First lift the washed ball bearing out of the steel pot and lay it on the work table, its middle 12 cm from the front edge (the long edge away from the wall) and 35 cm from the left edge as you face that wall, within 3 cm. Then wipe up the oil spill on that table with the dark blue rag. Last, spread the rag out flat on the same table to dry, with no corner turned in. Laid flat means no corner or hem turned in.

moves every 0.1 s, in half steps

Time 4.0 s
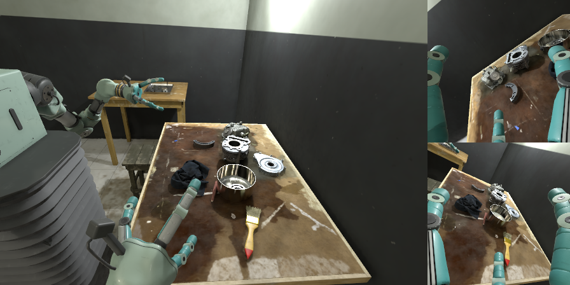C531 R486576311520507598598502480142t500418647i571541647m429541647e412552227 L442572464599510489489503401142t500582647i571459647m429459647e336618472

R497498500 L497498500t500499500i499500500m501501500
L509500492500500503500t500491500i492505500m508505500
L526506478503500509500t500488500i490506500m510506500
L553514457504502518500t500489500i490506500m510506500
L579522438507504527500t500492500i491505500m510505500
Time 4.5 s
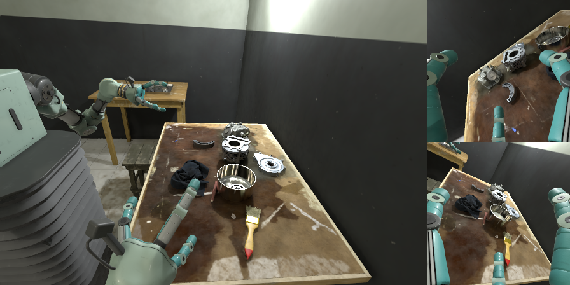C531 R486576311520507598598502480142t500418647i571541647m429541647e412552227 L447574460598517489488504401123t500570647i560465647m440465647e341616475

L595526425507504533500t500494500i490506500m510505500e625434563
L602530421508504534500t500495500i490506500m510505500e645428552
L595528425509502533500t500495500i490505500m509506500e647434534
R497496500 L583524433508502528500t500493500i490506500m510506500e633436519
L572518439507502527500t500492500i490506500m510506500e614424520
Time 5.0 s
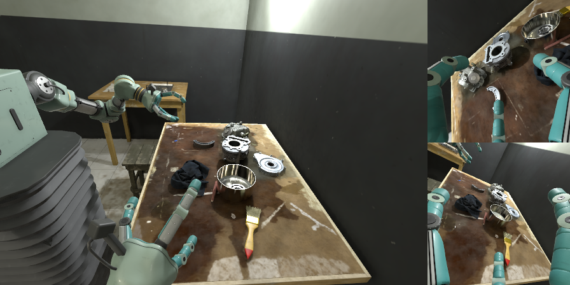C531 R486576311520507598598502480142t500418647i571541647m429541647e412552227 L468581444591540488485507401095t500560647i546473647m454474647e369602485

L567518443504504524500t500492500i490506500m510506500e600406523
L567520446505504523500t500492500i490506500m510506500e594402517
L569522447505502523500t500491500i490506500m510506500e599418499
L577524442505502526500t500491500i489506500m511506500e612442472
L586528434507504530500t500490500i489506500m511506500e627462444
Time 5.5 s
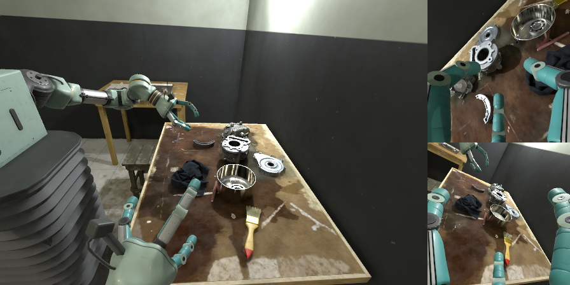C531 R486576311520507598598502480142t500418647i571541647m429541647e411552227 L483587432582556489482507402063t500547647i531482647m469482647e390585487

L593532427508504531500t500488500i489506500m511506500e628466431
L595534422508504531500t500488500i495503500m505503500e623456426
L592536425507504530500t500487500i495503500m505503500e612440428
L589536428505504528500t500487500e603432425
L586538431505504528500t500495498i491505497m509505497e595432420
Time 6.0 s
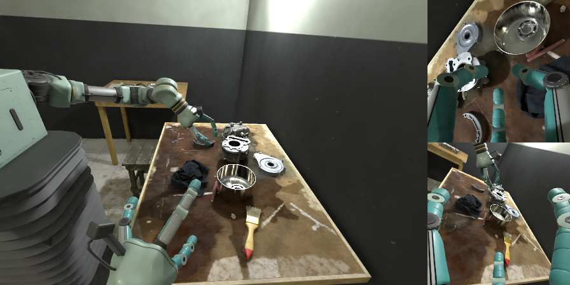C531 R486576311520507598598502480142t500418647i571541647m429541647e411552227 L503596416567574491477508403037t500528647i522487647m478487647e415574472

L585540432505502526500t500499500i499500500m501500500e589444408
L585540435505502526500t500498500e584460394
L583542436507502524500e578478380
L580540436504502524500i502499500m498499500e572488367
L576540438505504523500
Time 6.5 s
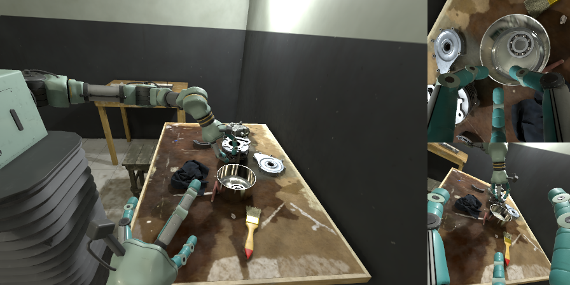C531 R486576311520507598598502480142t500418647i571541647m429541647e411552227 L522605402551586493474508404034t500526647i522487647m478487647e433565450

L569536445504502521500
L556530454504502516500
L537522470503502511500
hold
hold
